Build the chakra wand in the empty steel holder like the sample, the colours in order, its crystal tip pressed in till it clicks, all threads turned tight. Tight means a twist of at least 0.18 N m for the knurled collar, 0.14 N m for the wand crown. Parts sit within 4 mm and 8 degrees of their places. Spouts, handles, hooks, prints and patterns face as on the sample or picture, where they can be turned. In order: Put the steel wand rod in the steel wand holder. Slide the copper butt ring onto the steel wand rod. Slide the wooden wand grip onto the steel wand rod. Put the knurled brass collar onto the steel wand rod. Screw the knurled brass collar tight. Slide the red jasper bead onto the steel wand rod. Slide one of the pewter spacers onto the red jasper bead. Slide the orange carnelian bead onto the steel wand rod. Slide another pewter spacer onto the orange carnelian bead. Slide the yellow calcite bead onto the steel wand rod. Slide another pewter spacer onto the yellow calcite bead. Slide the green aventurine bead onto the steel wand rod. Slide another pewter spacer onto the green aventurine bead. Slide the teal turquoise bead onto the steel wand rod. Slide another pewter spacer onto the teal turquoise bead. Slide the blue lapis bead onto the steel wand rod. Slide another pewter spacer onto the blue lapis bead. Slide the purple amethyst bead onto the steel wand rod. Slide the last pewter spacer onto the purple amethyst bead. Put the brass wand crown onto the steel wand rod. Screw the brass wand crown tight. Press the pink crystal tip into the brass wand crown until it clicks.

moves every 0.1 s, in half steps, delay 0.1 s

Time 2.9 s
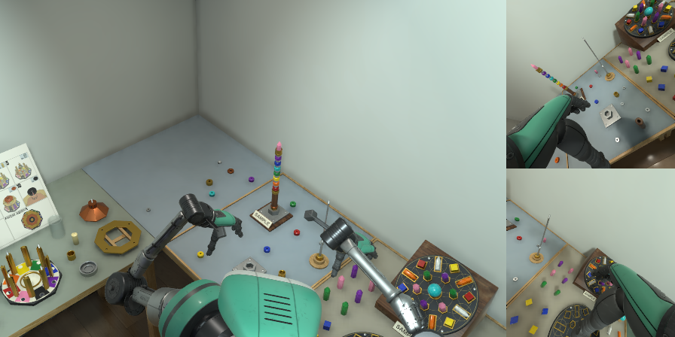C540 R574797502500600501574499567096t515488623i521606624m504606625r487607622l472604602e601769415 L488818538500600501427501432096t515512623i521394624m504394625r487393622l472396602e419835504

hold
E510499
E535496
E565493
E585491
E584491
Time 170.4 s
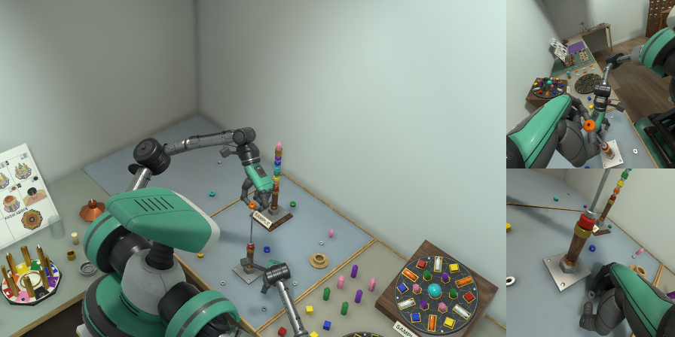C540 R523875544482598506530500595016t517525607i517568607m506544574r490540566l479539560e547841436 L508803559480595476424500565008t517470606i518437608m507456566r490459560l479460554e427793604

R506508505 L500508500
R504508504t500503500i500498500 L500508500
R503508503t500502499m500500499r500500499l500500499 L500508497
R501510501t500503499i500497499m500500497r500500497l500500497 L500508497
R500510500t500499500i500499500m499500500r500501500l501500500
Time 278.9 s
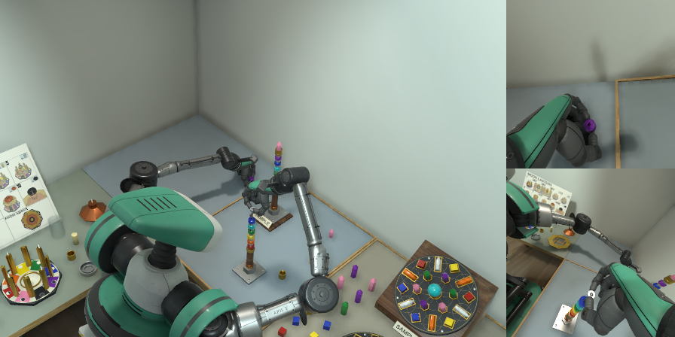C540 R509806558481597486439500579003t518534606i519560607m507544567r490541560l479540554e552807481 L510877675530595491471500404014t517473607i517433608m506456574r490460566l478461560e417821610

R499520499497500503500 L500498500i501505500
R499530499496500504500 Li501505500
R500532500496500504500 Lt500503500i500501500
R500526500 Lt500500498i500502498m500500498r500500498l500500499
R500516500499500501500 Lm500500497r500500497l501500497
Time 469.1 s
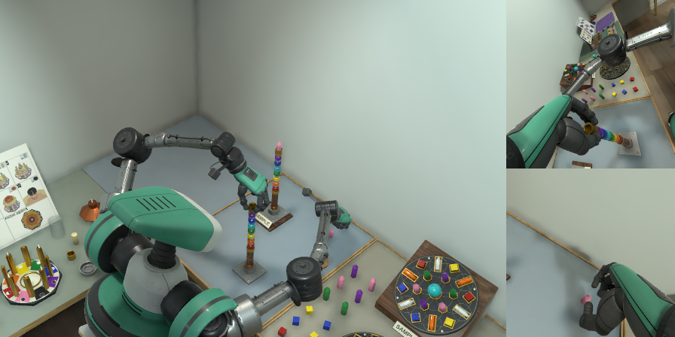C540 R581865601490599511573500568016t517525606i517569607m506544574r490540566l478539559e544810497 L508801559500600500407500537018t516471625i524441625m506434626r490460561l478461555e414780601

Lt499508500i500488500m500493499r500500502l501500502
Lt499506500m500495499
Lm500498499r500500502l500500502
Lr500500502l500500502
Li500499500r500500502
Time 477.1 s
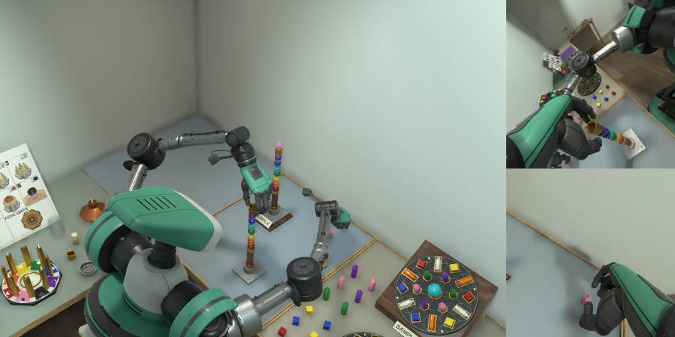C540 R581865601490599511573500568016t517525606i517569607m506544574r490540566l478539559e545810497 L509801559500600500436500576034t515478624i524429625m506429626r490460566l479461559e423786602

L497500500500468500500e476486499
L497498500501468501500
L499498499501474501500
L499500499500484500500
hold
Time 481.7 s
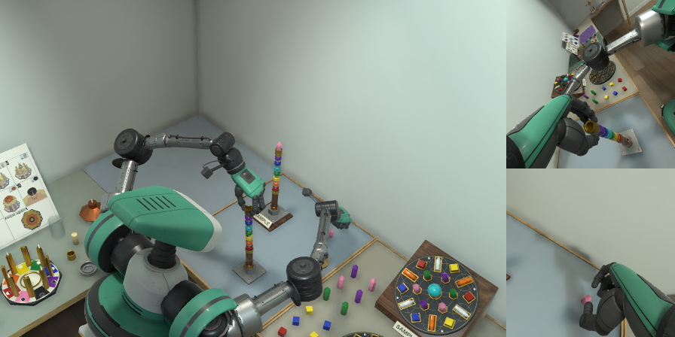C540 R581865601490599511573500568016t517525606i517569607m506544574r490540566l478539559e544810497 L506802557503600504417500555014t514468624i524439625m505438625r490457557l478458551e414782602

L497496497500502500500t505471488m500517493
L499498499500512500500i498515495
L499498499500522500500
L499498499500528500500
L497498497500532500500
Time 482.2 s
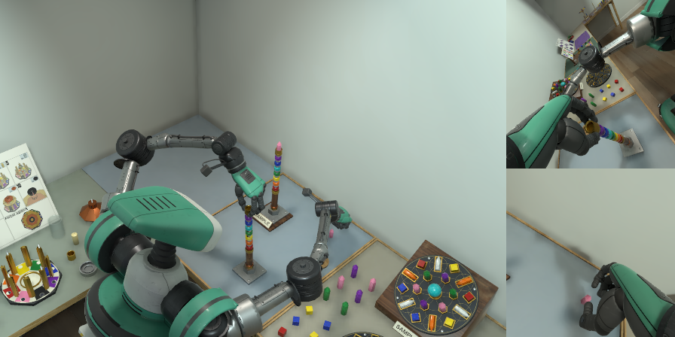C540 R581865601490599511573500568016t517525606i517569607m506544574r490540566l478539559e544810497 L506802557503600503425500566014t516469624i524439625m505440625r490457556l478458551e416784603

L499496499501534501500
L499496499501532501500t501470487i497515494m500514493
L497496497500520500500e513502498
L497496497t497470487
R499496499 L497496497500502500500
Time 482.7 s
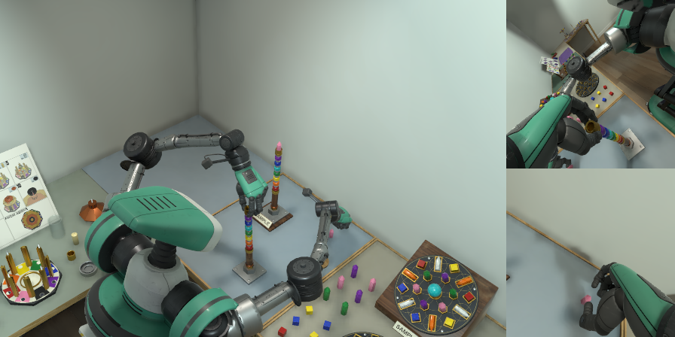C540 R581865601490599511573500568016t517525606i517569607m506544574r490540566l478539559e544810497 L506802557504600503440500580014t520469624i524439625m505441625r490457556l478458551e420786603

hold
L497496497500502500500
L497496497500508500500t495470487m500512494
L497496497500514500500
L499496499500518500500
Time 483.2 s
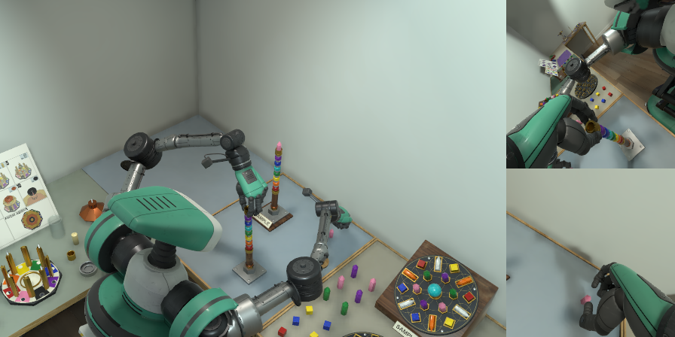C540 R581865601490599511573500568016t517525606i517569607m506544574r490540566l478539559e544810497 L506802557504600503445500583014t519469624i524438625m505441625r490457556l478458551e422787603

L499496499500520500500
L497496497500520500500
L497496497500520500500t494470487
hold
Lt492471488
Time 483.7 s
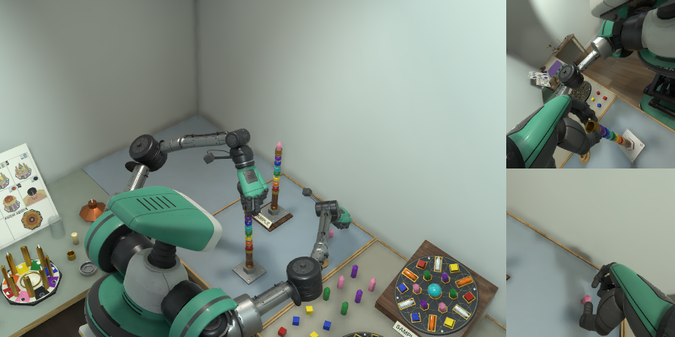C540 R581865601490599511573500568016t517525606i517569607m506544574r490540566l478539559e544810497 L506802557504600502458500591013t520468624i524438625m505441625r490457556l478458551e425788603

hold
L499498499500500500500
Lt491471487
hold
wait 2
Lt490471487
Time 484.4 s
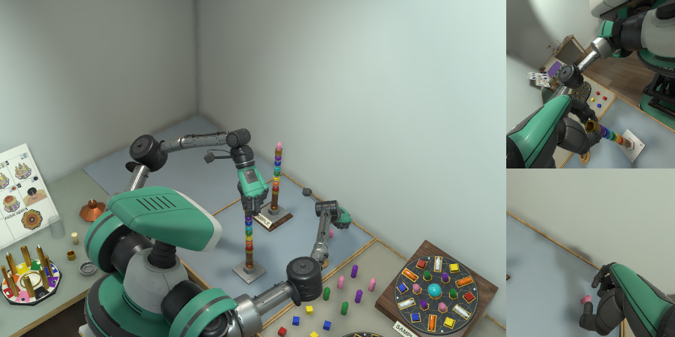C540 R581865601490599511573500568016t517525606i517569607m506544574r490540566l478539559e544810497 L506802557504600502457500590013t519468624i524438625m505441625r490457556l478458551e425788603

L499498499t488477490i497512496m501510495
L501498501t489481492i498510496m501508496
L506498503500502503500t496485494i498509497m501507497
L507498504499502504500t513491499i498509498m500505499
L509498508499500504500t513496501i499506499m499503500
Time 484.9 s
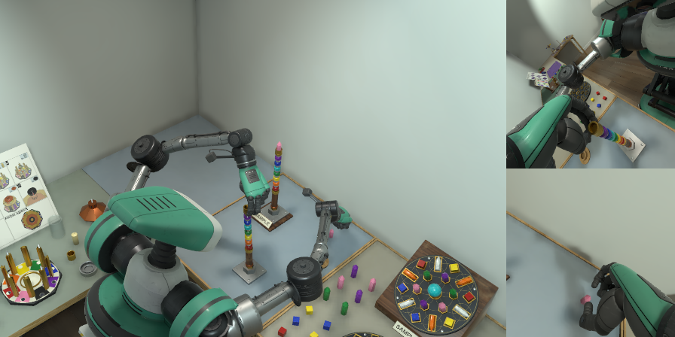C540 R581865601490599511573500568016t517525606i517569607m506544574r490540566l478539559e544810497 L507802557502600501458500591000t505458620i524441624m507446623r490457556l478458551e427788602

L509498508499500504500t511498501i499505499m499502500
L507500507499500504500t508496500
L503500506t505501501i500502499m500499500r500501502l501501501
Lt503510502i500495500m501492501r500501503l501501503
Lt502516503i501490501m501487502r500503508l501503506
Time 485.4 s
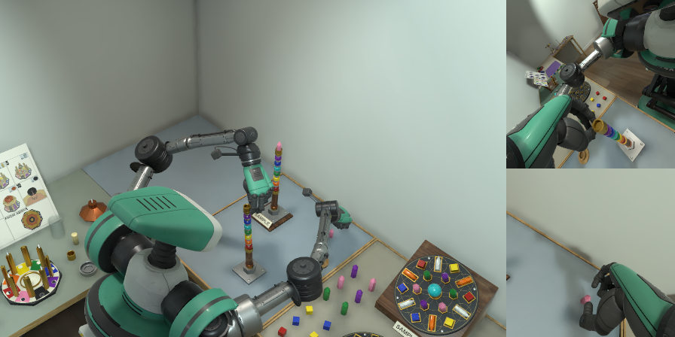C540 R581865601490599511573500568016t517525606i517569607m506544574r490540566l478539559e544810497 L509802559500600500458500591000t513458622i523443624m506446624r490457557l478458552e429788602

Lt502516503i500490501r500502507l501502507
Lt502512502i500494501m500493501
Lt501505501i500498500r500500502l500500502
Lt500501500r500500502l500500501
Li500499500m500499500
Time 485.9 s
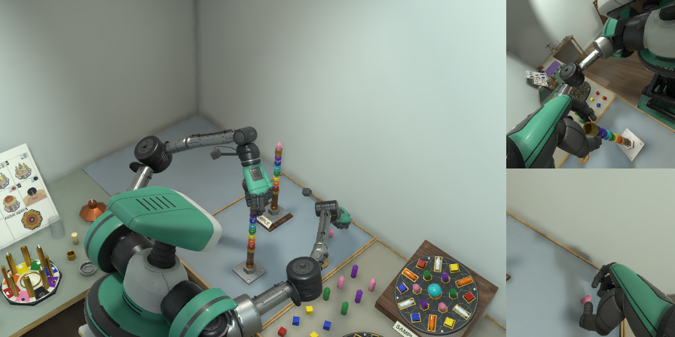C540 R581865601490599511573500568016t517525606i517569607m506544574r490540566l478539559e544810497 L509802559500600500458500591028t515476625i524433625m506433626r490460565l479461559e429789602

Lt500502500i500496500m500496500
hold
hold
hold
hold
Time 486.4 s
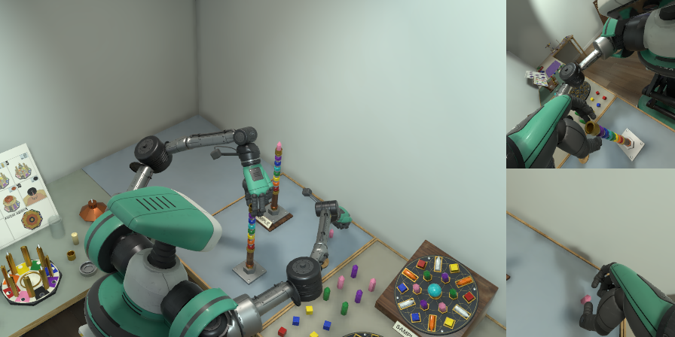C540 R581865601490599511573500568016t517525606i517569607m506544574r490540566l478539559e544810497 L509802559500600500458500591034t515477625i524429625m506429626r490460566l479461559e429789602

Lt500502500i500499500m500499500
Lt500503500i500497500m500497500
hold
hold
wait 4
L499488499
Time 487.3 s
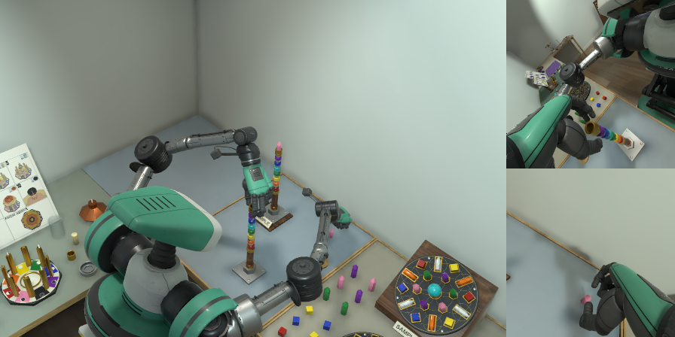C540 R581865601490599511573500568016t517525606i517569607m506544574r490540566l478539559e544810497 L509802559500600500458500591039t515480625i524426625m506426626r490460566l479461559e429789602

L499478499
L500466500
L500462500
L500462500500496500500
L496468501499492501500e496482493
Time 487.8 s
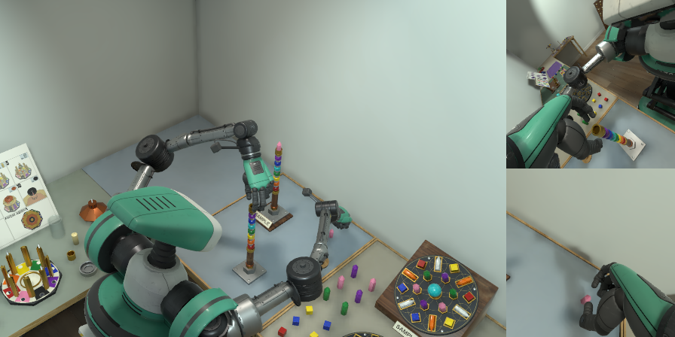C540 R581865601490599511573500568016t517525606i517569607m506544574r490540566l478539559e544810497 L509794559500600500457500590039t515480625i524426625m506426626r490460566l479461559e431785600

L492466509499486504500e487478493
L483462517497480506500
L471466530496472507500
L461474540494466509500
L455486543494464509500
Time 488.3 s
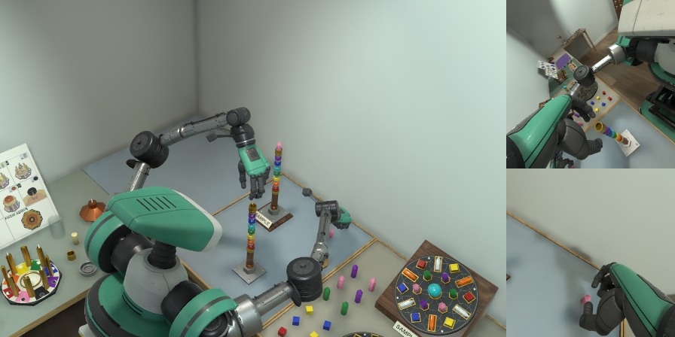C540 R581865601490599511573500568016t517525606i517569607m506544574r490540566l478539559e545810497 L504786564496600497442500581039t515480625i524426625m506426626r490460566l479461559e427782600

L455494543494464509500
L457502539493462507500e434506513
L457504536493462507500
L456508533493464507500
L456512533492464506500
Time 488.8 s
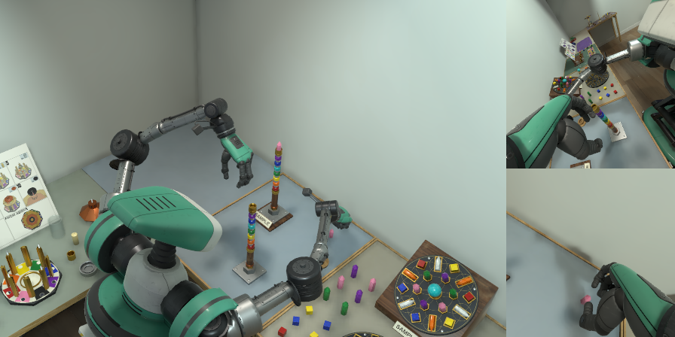C540 R581864601490599511573500568016t517525606i517569607m506544574r490540566l478539559e544810497 L491786575492599487416500555039t515480625i524426625m506426626r490460566l479461559e408784604

L456514530492462506500
L455514532490462504500
L452516532490464504500
L449520534490464504500e428524494
L452520534492466503500
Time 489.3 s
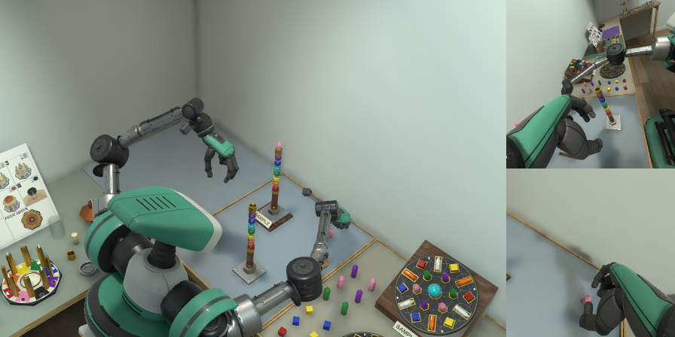C540 R581865601490599511573500568016t517525606i517569607m506544574r490540566l478539559e544810497 L479791583494597475403500523039t515480625i524426625m506426626r490460566l479461559e390791604

L454518533493472501500
L458516529494478503500
L465512524496482501500
L476508516497490500500
L487504507499496501500
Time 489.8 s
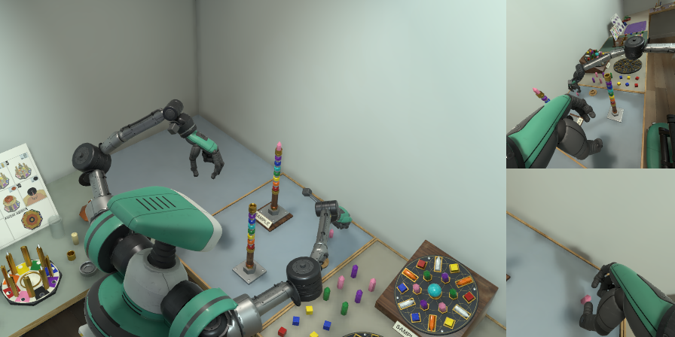C540 R581865601490599511573500568016t517525606i517569607m506544574r490540566l478539559e544810497 L470795589499595469400501504039t515480625i524426625m506426626r490460566l479461559e378798602

L494502503
hold
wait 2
R500500500500498500500
R503504500500494500500
R504508499500492500500
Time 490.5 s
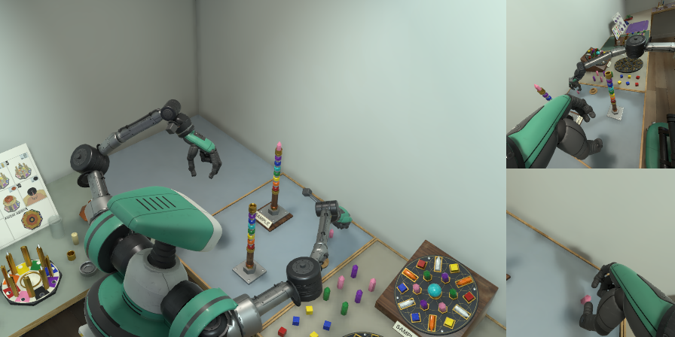C540 R581865601490599510572500570016t517525606i517569607m506544574r490540566l478539559e544810497 L469795590499595469400500504039t515480625i524426625m506426626r490460566l479461559e378798602

R504510499500490500500
R504510499500490500500
R504508499500490500500
R503508500500490500500
R503508500500490500500
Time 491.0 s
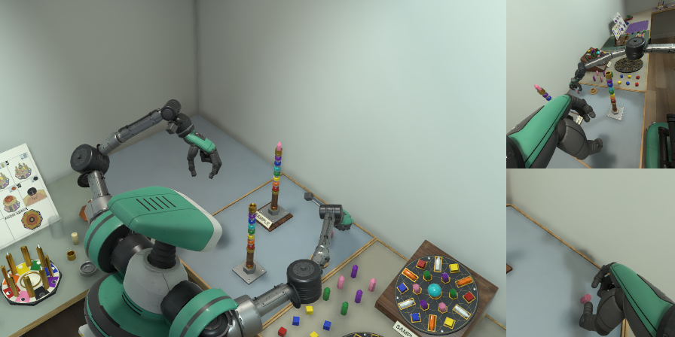C540 R582868600489599509565500576016t517525606i517569607m506544574r490540566l478539559e545813497 L469795590498595469400500504039t515480625i524426625m506426626r490460566l479461559e378798602

R503510500500492500500t500501500
R504510499500494500500t500503499i500498499m500500498r500500498l501500499
R501510499500496500500t500502500i500498500m499500500r499500500l501500500
R500508500t500501500i500499500r499500500
R500508500t500502500i500498500m500500498r500500498l500500499
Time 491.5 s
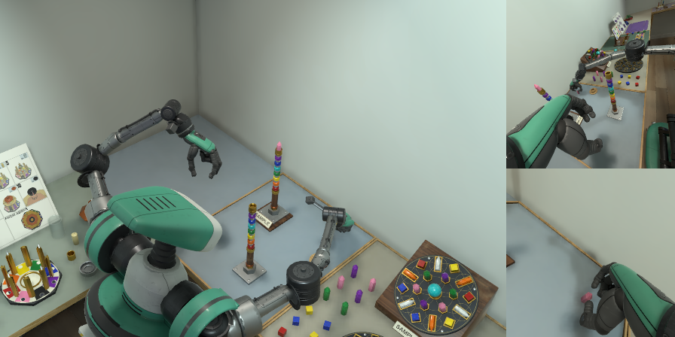C540 R583870600489599509561500579013t517527606i517567607m506544574r490540566l479539559e544815497 L469795590498595469400500504039t515480625i524426625m506426626r490460566l479461559e378798602

R500510500t500499500i500500501m500500501r501500500l500500501
R500510500t500501500i500498500m500500499r500500499l500500499
R499510499i500499501m500500502r500500501l500500501
R499510499i500498500m501500500
R500510497i500499500m500500501r500500501
